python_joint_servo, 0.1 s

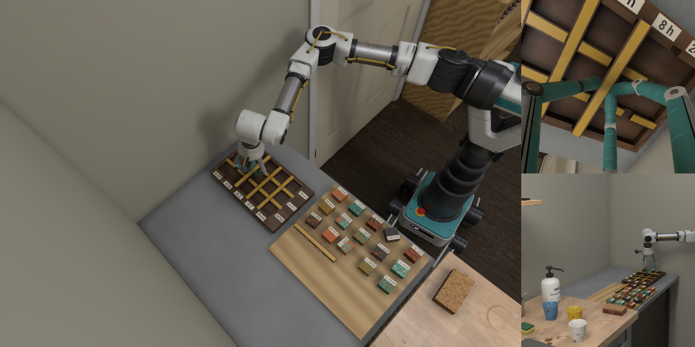R joints 114 74 -110 92 87 -90 115, 549 -602 38, 1 -14 -99, -15 -98 14, 9, tips 0 -16 199, 4 7 196, -5 7 196. Torso joints 288. Base. Camera 965 -90 1145, -33 -37 -87, -61 79 -11
arm.servo_j([1.987, 1.297, -1.912, 1.604, 1.516, -1.577, 2.010])
arm.gripper.move(0.009)
arm.move_thumb(0.000, -0.016, 0.199)
arm.move_index(0.004, 0.007, 0.196)
arm.move_middle(-0.005, 0.007, 0.196)
torso.move(0.288)
base.move(0.000, 0.000, 0.000)

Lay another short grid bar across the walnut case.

arm.servo_j([1.982, 1.300, -1.912, 1.610, 1.514, -1.572, 2.013])
arm.gripper.move(0.000)
arm.move_thumb(0.000, 0.002, 0.193)
arm.move_index(-0.004, -0.006, 0.191)
arm.move_middle(0.005, -0.005, 0.191)
